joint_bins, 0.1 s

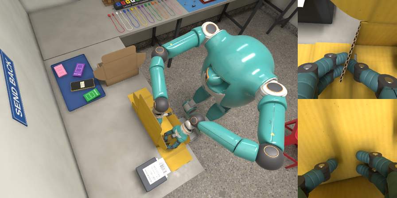R joints 102 27 -72 72 79 -85 -12, 565 21 21, 12 1 -99, 20 98 4, 27, tips 0 -24 146, 12 21 147, -12 21 147. L joints 107 63 -98 119 -136 64 7, 561 151 31, 63 -2 -77, -2 -100 1, 0, tips 0 6 144, 12 -5 146, -12 -10 147. Torso joints 433. Base. Camera 793 280 956, -28 -40 -88, -87 50 5

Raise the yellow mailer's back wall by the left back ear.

130 122 124 121 130 131 127 38 128 128 128 128 128 128 128 128 128 126 133 127 128 127 124 125 1 128 128 128 128 128 128 128 128 128 129 128 128 128
